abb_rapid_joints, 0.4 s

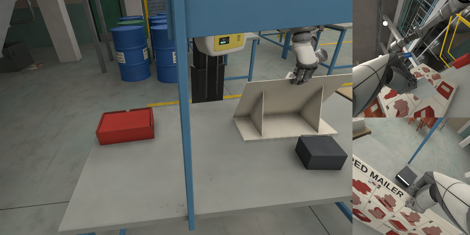R joints 107 43 -101 106 84 -71 107, 651 -51 1054, -24 9 -97, 90 -36 -26, 0, tips 17 40 134, 25 54 134, 7 55 134, -11 55 132. L joints 19 72 -54 121 16 30 38, 488 160 992, 26 -79 -56, -18 53 -83, 0, tips 17 -42 134, 25 -53 135, 6 -55 135, -11 -50 131. Torso joints 738. Base. Camera 1163 -799 1409, -78 31 -54, 41 91 -8
T_ROB_R: MoveAbsJ [106.9,42.9,-101.4,106.4,84.2,-70.6,107.4], vmax, fine, tool0;
T_ROB_R: g_MoveTo 0.0;
T_ROB_R: Set_thumb [16.8,40.1,133.8];
T_ROB_R: Set_index [25.1,54.2,134.2];
T_ROB_R: Set_middle [7.0,54.9,133.9];
T_ROB_R: Set_ring [-10.8,54.6,131.9];
T_ROB_L: MoveAbsJ [19.5,72.5,-54.5,120.5,15.9,29.6,38.1], vmax, fine, tool0;
T_ROB_L: g_MoveTo 0.0;
T_ROB_L: Set_thumb [17.1,-42.0,134.3];
T_ROB_L: Set_index [24.7,-53.1,135.3];
T_ROB_L: Set_middle [6.4,-55.1,135.5];
T_ROB_L: Set_ring [-11.3,-49.8,130.5];
Set_torso [738.1];
Set_base [0.0,0.0,0.0];

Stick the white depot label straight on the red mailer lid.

T_ROB_R: MoveAbsJ [107.5,32.7,-99.9,95.3,86.9,-71.5,106.5], vmax, fine, tool0;
T_ROB_R: Set_thumb [12.8,59.1,126.8];
T_ROB_R: Set_index [21.6,42.0,127.6];
T_ROB_R: Set_middle [6.1,50.2,131.4];
T_ROB_R: Set_ring [-10.8,50.6,130.1];
T_ROB_L: MoveAbsJ [19.5,72.5,-54.5,120.5,15.8,29.6,38.1], vmax, fine, tool0;
T_ROB_L: Set_thumb [15.1,-55.8,129.4];
T_ROB_L: Set_index [23.7,-49.6,134.1];
T_ROB_L: Set_middle [6.1,-51.0,133.7];
T_ROB_L: Set_ring [-11.3,-49.7,130.5];
